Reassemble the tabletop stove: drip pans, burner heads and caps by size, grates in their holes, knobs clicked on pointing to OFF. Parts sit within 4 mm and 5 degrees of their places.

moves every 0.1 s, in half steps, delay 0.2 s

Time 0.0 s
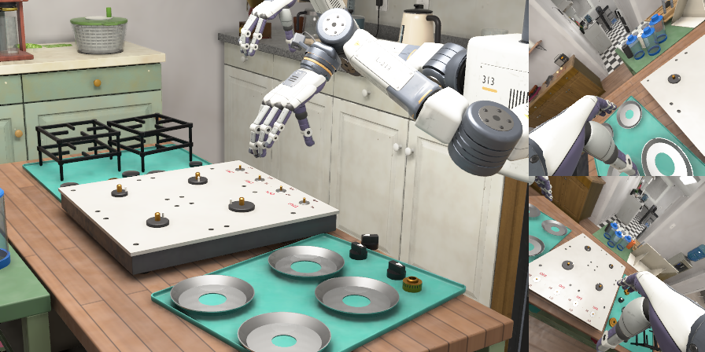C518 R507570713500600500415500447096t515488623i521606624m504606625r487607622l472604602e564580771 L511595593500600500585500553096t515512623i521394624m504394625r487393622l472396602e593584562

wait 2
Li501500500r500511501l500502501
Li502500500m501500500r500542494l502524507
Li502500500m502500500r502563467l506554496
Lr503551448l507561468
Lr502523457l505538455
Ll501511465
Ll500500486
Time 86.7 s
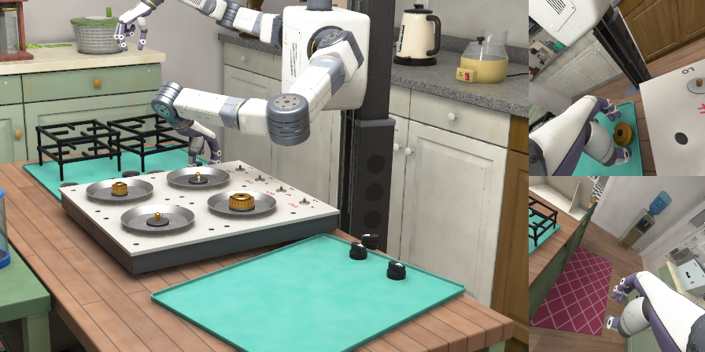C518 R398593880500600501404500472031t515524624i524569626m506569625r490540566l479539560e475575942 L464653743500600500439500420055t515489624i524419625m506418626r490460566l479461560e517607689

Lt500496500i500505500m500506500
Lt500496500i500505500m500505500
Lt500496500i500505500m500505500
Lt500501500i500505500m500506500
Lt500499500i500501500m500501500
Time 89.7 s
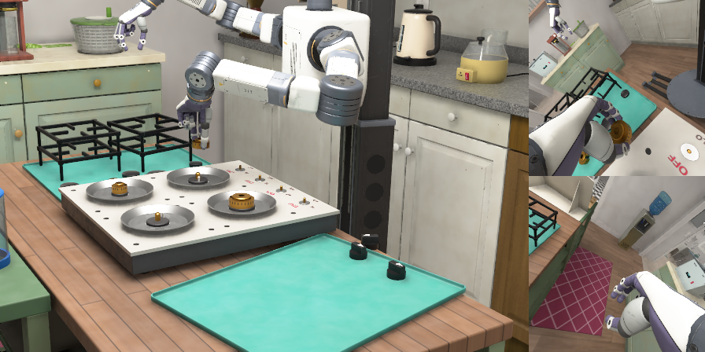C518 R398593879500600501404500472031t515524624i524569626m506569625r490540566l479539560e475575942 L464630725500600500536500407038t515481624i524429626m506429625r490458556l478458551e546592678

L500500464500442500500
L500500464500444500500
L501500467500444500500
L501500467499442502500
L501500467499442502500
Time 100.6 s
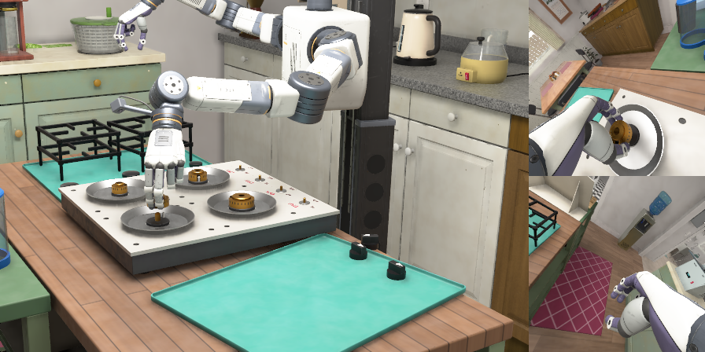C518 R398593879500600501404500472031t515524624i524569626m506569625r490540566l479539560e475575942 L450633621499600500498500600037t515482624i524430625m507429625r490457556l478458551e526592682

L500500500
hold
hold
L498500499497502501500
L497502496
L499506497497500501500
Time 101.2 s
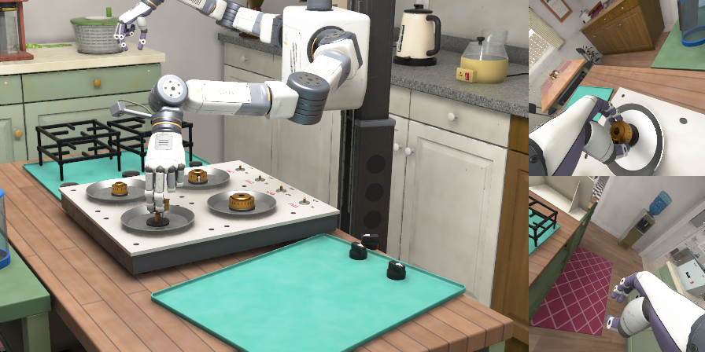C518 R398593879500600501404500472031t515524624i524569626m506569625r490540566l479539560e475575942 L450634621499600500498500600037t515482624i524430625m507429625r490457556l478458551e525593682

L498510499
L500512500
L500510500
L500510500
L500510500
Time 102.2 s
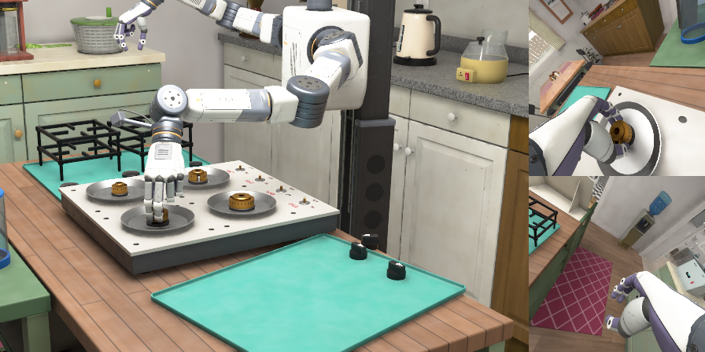C518 R398593879500600501404500472031t515524624i524569626m506569625r490540566l479539560e475575942 L450639621499600498498501600037t515482624i524430625m507429625r490457556l478458551e526595682

hold
hold
Lt501493499i499504499m500504499
L500496500t501500500i500501500m500501500
L500490500t500502500i500498500m500498500
L500480500t500504500i500495500m500495500
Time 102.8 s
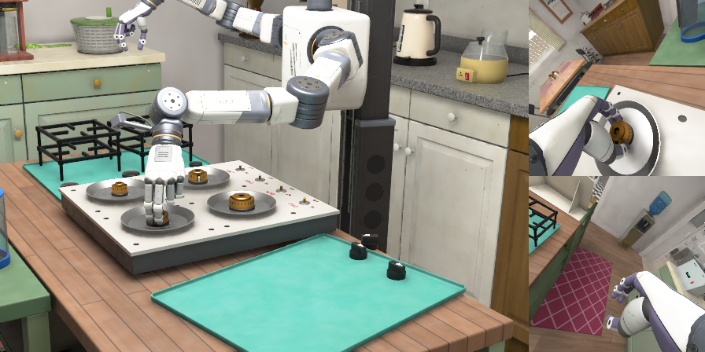C518 R398593880500600501404500472031t515524624i524569626m506569625r490540566l479539560e475575942 L450640621499600499498501600038t516482624i524430625m507429625r490457556l478458551e526595682

L498464504500502500500t500509500i500486500m500487500r500501502l500501501e504484497
L495454511500506500500t500513500i500484500m500484500r500504504l501502505e504480496
L481462529500516500500t500508500m500489500r500501505l500501504e504486496
L463478551500528500500r500501503l501502504e506494496
L449492570500538500500t500499500i500499500r500499504l501501504
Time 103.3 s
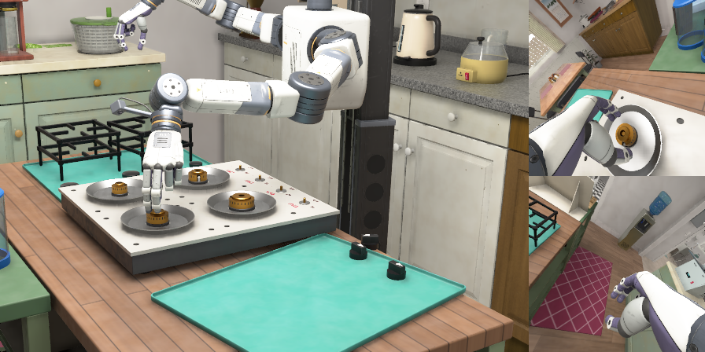C518 R398593880500600501404500472031t515524624i524569626m506569625r490540566l479539560e475575942 L449632622499600498501502600065t515494625i524415626m507414626r490459559l478460554e526592682

L440498584501546498500l501501504
L436500591501550498500r500499503
L435500593500550500500r500500502
L436500591502550501500l500500501
L435500593502550501500r500501501
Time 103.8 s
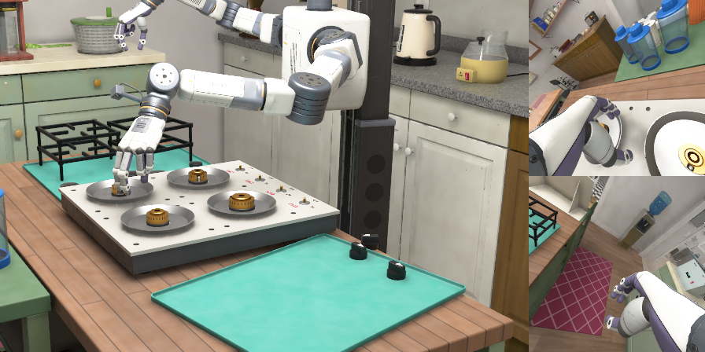C518 R398593880500600501404500472031t515524624i524569626m506569625r490540566l479539560e475575942 L434630643499600499540502592067t515494624i524412626m507412625r490458564l479461559e526593682

L436500591500550500500r500501501e472502511
L433500592500550500500e469500513
L434500590502550501500r500501501e461502516
L436500591503550499500
L436502591500548500500
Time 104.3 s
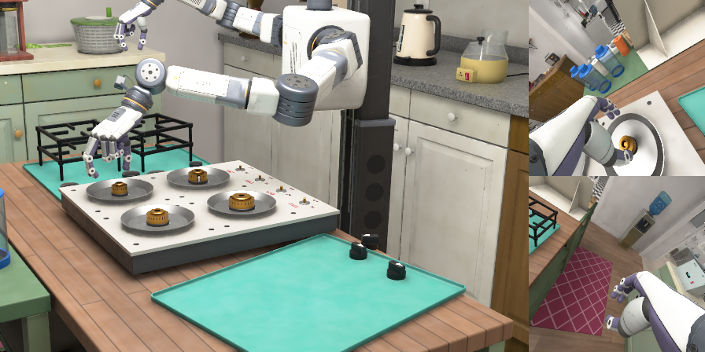C518 R398593880500600501404500472031t515524624i524569626m506569625r490540566l479539560e475575942 L416630668499600499577501564067t515494624i524412626m507412625r490460565l479461560e520594684

L436502591500548500500
L437506589500550500500
L435512588500550500500
L435520588500548500500
L438528587500548500500
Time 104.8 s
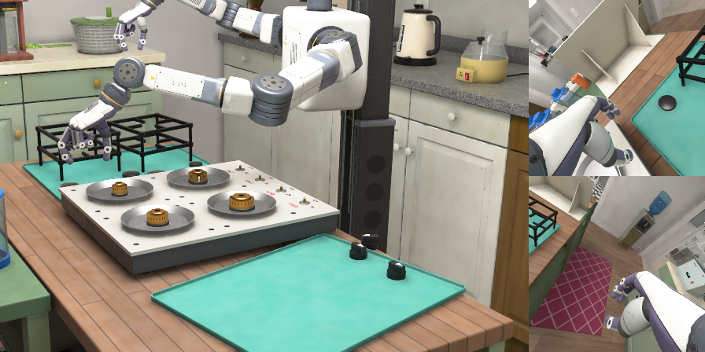C518 R398593880500600501404500472031t515524624i524569626m506569625r490540566l479539560e475576942 L399631693500600500598500522067t515494624i524412626m507412625r490460566l479461560e506596692

L443542581500544500500e442508556
L450554571500538500500e449510557
L465560552499528502500
L477562531499518502500
L489548512500508500500
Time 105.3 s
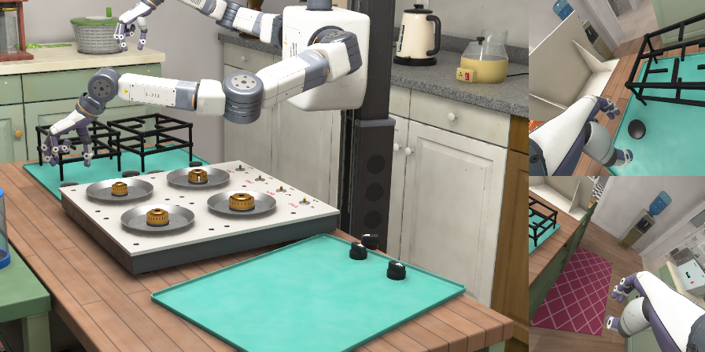C518 R398593880500600501404500472031t515524624i524569626m506569625r490540566l479539560e475575942 L384641714500600500598500482067t515494624i524412626m507412625r490460566l479461560e490598707

L498530504
L500514500
L500504500
hold
hold
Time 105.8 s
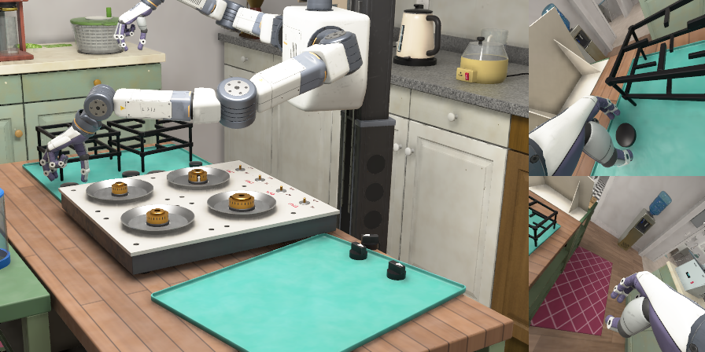C518 R398593879500600501404500472031t515524624i524569626m506569625r490540566l479539560e475575942 L382651717500600500597500477067t515494624i524412626m507412625r490460566l479461560e486602713

L501506498500502500500t500495500i500504500m500505500
L501512498
L501516498i500504500m500505500
L498518499t499496500i500505500m500505500
L500518500t499496500m500505500
L500512500t500496500i500505500m500505500
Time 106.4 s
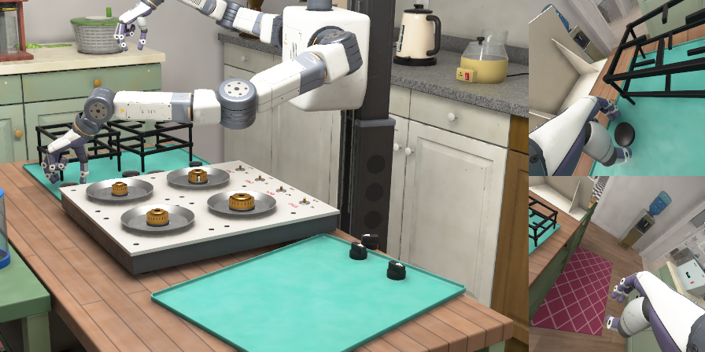C518 R398593879500600501404500472031t515524624i524569626m506569625r490540566l479539560e475575942 L382653717500600500597500476058t516490625i524416626m507417626r490460566l479461560e486603713

L500506500t500496500i500505500m500505500
Lt500496500i500505500m500506500
Lt500496500i500506500m500505500
L500502500t500496500i500506500m500506500
Lt500501500i500506500m500501500
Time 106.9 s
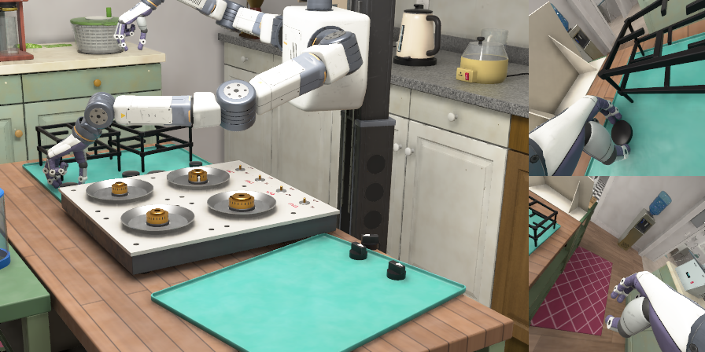C518 R398593880500600501404500472031t515524624i524569626m506569625r490540566l479539560e475575942 L382655717500600500597500476045t515484625i524423626m506425626r490460566l479461560e486604714

Lt500496499i500502499m500502499
Lt501487498i499504499m500505498r500499498l500499498
Lt502478496i499507498m500508497r500500497l501500497
Lt502478496i499509498m499509497r500500497l501499497
Li499511498m499511497r500500497l501499497
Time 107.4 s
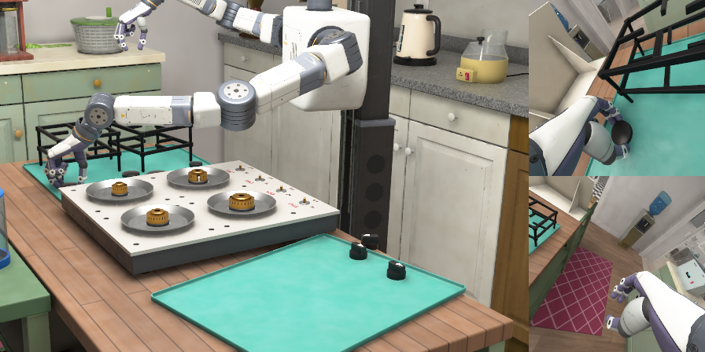C518 R398593880500600501404500472031t515524624i524569626m506569625r490540566l479539560e475575942 L382655717500600500597500476040t515483624i524428625m507427625r490460565l478461559e486604714

L500500500r500500497
L500492500r500500497l500500498
L501480498m500510497r500500497l500500498
L503458495
L507440490501498503500r500499497l500499498
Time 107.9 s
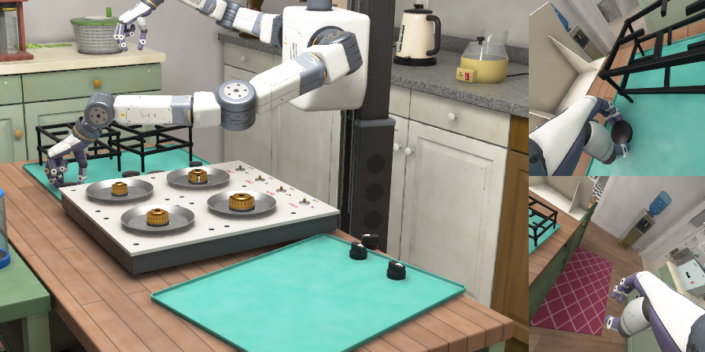C518 R398593879500600501404500472031t515524624i524569626m506569625r490540566l479539560e475575942 L382654717500600500597500476039t515482624i524428625m506428625r490460560l479460554e486604714

L516432477502494501500
L527434464500490500500
L538440447500488500500r499499499l500499499e539476450
L547446434500484500500e546474445
L555454422501482498500
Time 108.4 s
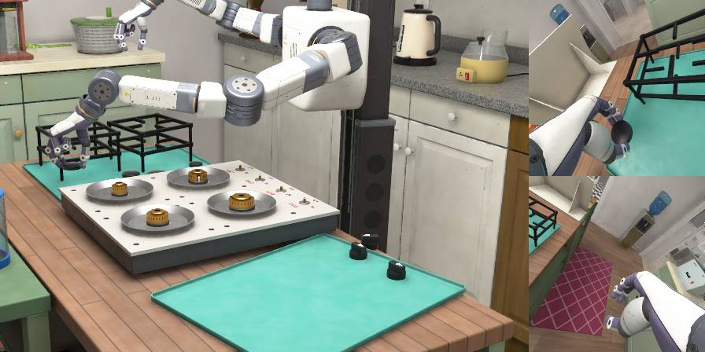C518 R398593880500600501404500472031t515524624i524569626m506569625r490540566l479539560e475575942 L386639711499600500598501481039t515482624i524428625m506428625r490459557l479459552e490599707

L559464418501482498500i498510498r500499499l500500499
L562472413500480500500
L563478411500478500500
L563484411500478500500
L563486411500480500500
